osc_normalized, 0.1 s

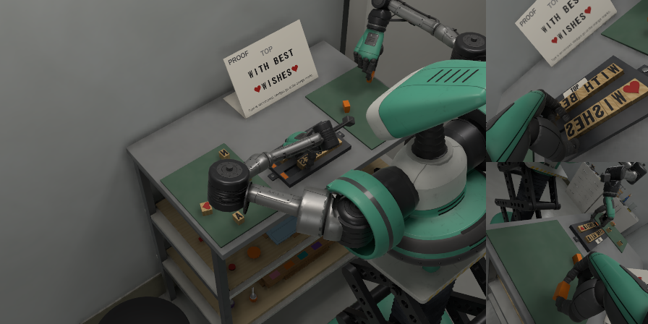R 542 -337 918, 0 -1 -100, -43 90 -1, 12, tips 15 27 124, 16 65 125, 7 43 64, -9 41 57, -21 40 52. L 426 45 882, 0 0 -100, -100 -1 0, 20, tips 15 -22 125, 15 -67 126, 7 -45 63, -10 -43 56, -22 -42 51. Base. Camera -522 901 2315, 55 -38 -75, -61 -79 -5

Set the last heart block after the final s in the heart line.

[-0.028, 0.179, 0.006, 0.002, -0.003, -0.218, 1.00, 0.000, 0.000, 0.000, 0.000, 0.000, 0.000, 0.000, 0.000, 0.000, 0.000, 0.000, 0.000, 0.000, 0.000, 0.000, 0.001, 0.018, 0.049, 0.000, 0.001, -0.028, 0.34, 0.000, 0.000, 0.000, 0.000, -0.006, 0.000, 0.000, 0.004, 0.013, 0.000, 0.002, 0.012, -0.002, 0.002, 0.011, 0.000, 0.000, 0.000]
